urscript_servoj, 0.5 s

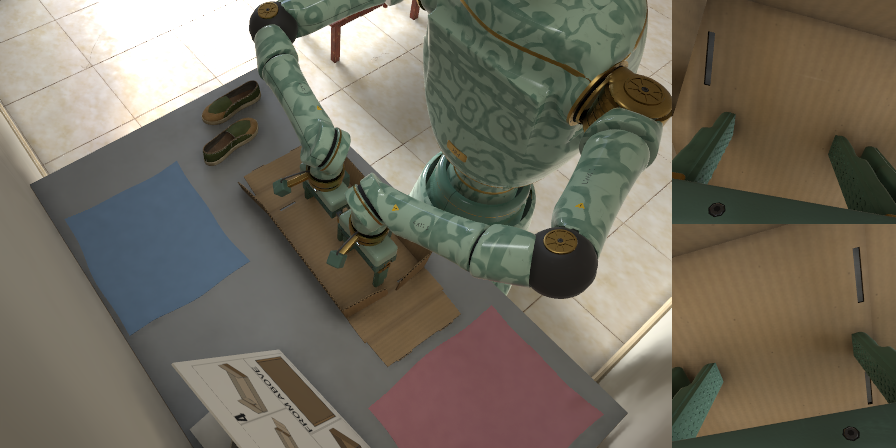R joints 93 19 -92 98 -133 104 -130, 482 -40 15, -1 0 -100, -5 -100 0, 110. L joints 107 26 -109 103 113 -85 100, 490 93 15, 0 0 -100, -2 -100 0, 80. Torso joints 210. Base. Camera 830 430 926, -33 -41 -85, -80 60 2
servoj([1.6288, 0.3349, -1.6106, 1.7120, -2.3171, 1.8109, -2.2768]) # right
rq_move(1) # right
servoj([1.8704, 0.4506, -1.9110, 1.7931, 1.9772, -1.4841, 1.7463]) # left
rq_move(70) # left
set_torso([0.210])
set_base([0.000, 0.000, 0.0000])

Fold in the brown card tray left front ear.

servoj([1.6588, 0.3535, -1.5978, 1.7334, -2.2928, 1.8254, -2.2847]) # right
rq_move(0) # right
servoj([1.8552, 0.4483, -1.9143, 1.7792, 1.9636, -1.4756, 1.7372]) # left
set_base([0.000, 0.000, -0.0001])
